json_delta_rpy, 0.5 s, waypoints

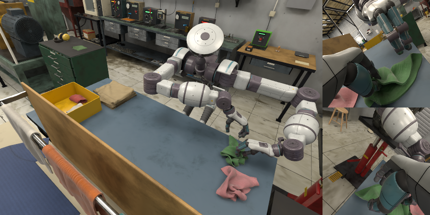R 418 414 85, 0 3 -100, -25 97 3, 53, tips 21 21 153, 30 95 155, 6 95 155. L 520 496 39, 14 -42 -90, -30 85 -44, 0, tips 22 -50 152, 30 -70 154, 6 -67 153. Base. Camera 1312 462 825, -65 -45 -61, -60 80 5

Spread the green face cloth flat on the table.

{"right": {"position": {"x": -7.6, "y": -1.9, "z": -24.5}, "rotation": {"roll": 0.5, "pitch": 0.2, "yaw": -3.5}, "grip": 0.44, "thumb": {"thumb_x": 0.2, "thumb_y": -0.1, "thumb_z": 0.0}, "index": {"index_x": 0.0, "index_y": -0.4, "index_z": 0.0}, "middle": {"middle_x": 0.0, "middle_y": -1.0, "middle_z": 0.0}}, "left": {"position": {"x": 0.1, "y": 0.0, "z": -0.2}, "thumb": {"thumb_x": 3.2, "thumb_y": -24.5, "thumb_z": -10.3}, "index": {"index_x": -0.8, "index_y": 18.4, "index_z": -7.4}, "middle": {"middle_x": 0.2, "middle_y": 5.1, "middle_z": -2.4}}, "base": {"forward": 0.0, "left": -0.1, "turn_left": 0.0}}
